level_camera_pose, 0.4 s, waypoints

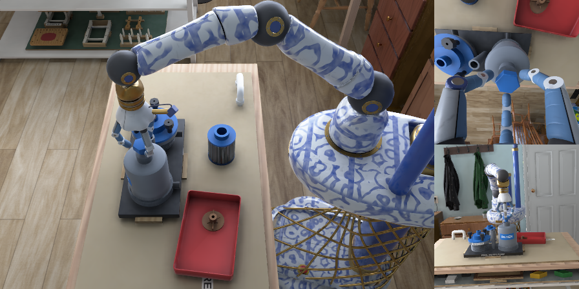R -195 827 660, 0 100 0, -46 0 -89, 52, tips 0 -34 146, 29 17 147, -30 17 146. Base. Camera 1874, 0 78 62, 100 0 0
R451707415500600500454500411052t500500500i500500500m500500500 B500500500

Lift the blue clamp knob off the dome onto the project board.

R451707415500600500401500485052
